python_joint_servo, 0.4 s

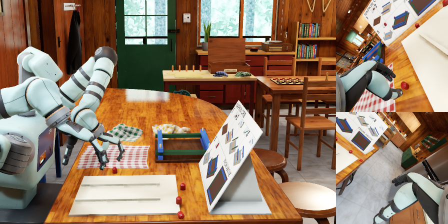R joints 76 136 -45 119 138 -83 49, 360 -441 1242, 0 0 -100, 98 -17 0, 81, tips 13 -10 103, 18 89 104, 3 90 105. L joints 141 43 -107 144 112 -93 176, 347 87 1055, 3 2 -100, -92 -39 -3, 30, tips 12 -18 104, 17 -61 105, 3 -61 105. Torso joints 259. Base. Camera 596 -1439 1626, -3 97 -24, 100 3 0
right.servo_j([1.325, 2.377, -0.780, 2.076, 2.412, -1.444, 0.859])
right.gripper.move(0.081)
right.move_thumb(0.013, -0.010, 0.103)
right.move_index(0.018, 0.089, 0.104)
right.move_middle(0.003, 0.090, 0.105)
left.servo_j([2.459, 0.748, -1.870, 2.521, 1.953, -1.616, 3.072])
left.gripper.move(0.030)
left.move_thumb(0.012, -0.018, 0.104)
left.move_index(0.017, -0.061, 0.105)
left.move_middle(0.003, -0.061, 0.105)
torso.move(0.259)
base.move(0.000, 0.000, 0.000)

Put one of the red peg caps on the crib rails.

right.servo_j([1.323, 2.373, -0.777, 2.077, 2.409, -1.444, 0.862])
left.servo_j([2.758, 0.519, -2.158, 2.485, 1.885, -1.164, 3.050])
left.gripper.move(0.031)
